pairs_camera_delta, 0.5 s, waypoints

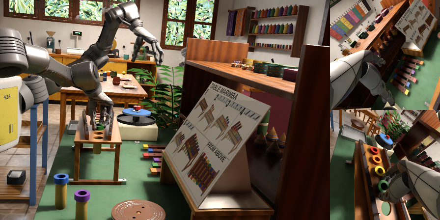R -255 58 1279, -10 97 20, 45 -14 88, 34, tips 14 24 134, 26 75 135, 7 75 135, -11 47 60. L -86 -215 1457, -9 97 21, -94 -15 29, 104, tips 9 10 133, 26 -112 135, 7 -113 135, -11 -43 71. Base. Camera 521, 9 -97 -21

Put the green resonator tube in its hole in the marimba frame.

R: position x=+1 y=-16 z=-3 rotation rx=-0.1 ry=+0.0 rz=+0.1 grip=+12 thumb thumb_x=-1 thumb_y=-7 thumb_z=+0 index index_x=+0 index_y=+9 index_z=+0 middle middle_x=+0 middle_y=+9 middle_z=+0 ring ring_x=+0 ring_y=-1 ring_z=+3 | L: position x=+0 y=+0 z=+0 index index_x=+0 index_y=+0 index_z=+0 ring ring_x=+0 ring_y=+0 ring_z=+0 | base forward=+0 left=+0 turn_left=+0.0
